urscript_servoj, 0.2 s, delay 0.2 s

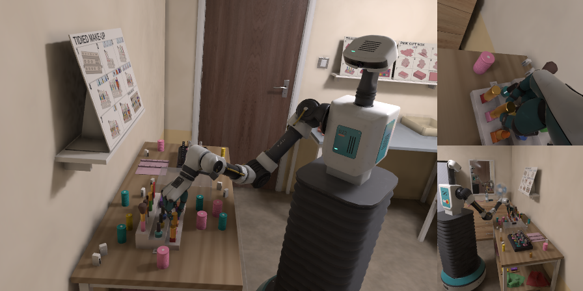R joints 31 19 94 18 -82 1, 585 -342 97, 4 0 -100, 100 0 4, 7, tips 15 32 124, 16 63 125, 7 45 65, -10 42 58, -22 41 52. Torso joints 312. Base. Camera 1157 355 751, -68 -62 -39, -69 72 8
servoj([0.5368, 0.3300, 1.6393, 0.3200, -1.4262, 0.0192])
rq_move(237)
set_thumb([0.015, 0.032, 0.124])
set_index([0.016, 0.063, 0.125])
set_middle([0.007, 0.045, 0.065])
set_ring([-0.010, 0.042, 0.058])
set_little([-0.022, 0.041, 0.052])
set_torso([0.312])
set_base([0.000, 0.000, 0.0000])

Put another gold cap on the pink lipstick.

servoj([0.5213, 0.3258, 1.6243, 0.3160, -1.3960, 0.0142])
rq_move(255)
set_thumb([0.016, 0.039, 0.123])
set_index([0.016, 0.056, 0.124])
set_ring([-0.011, 0.042, 0.058])
set_little([-0.021, 0.040, 0.053])
set_base([0.000, 0.000, 0.0003])
